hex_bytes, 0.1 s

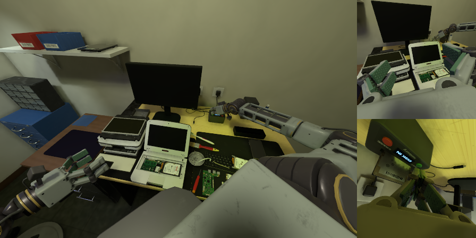R 258 528 720, -32 64 70, -91 0 -42, 0. L -291 379 234, 50 16 85, 84 -30 -44, 112. Head -34 40. Camera 629, 0 65 76, 100 0 0

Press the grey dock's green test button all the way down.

823808817800800800FF8800800800800800800000800800
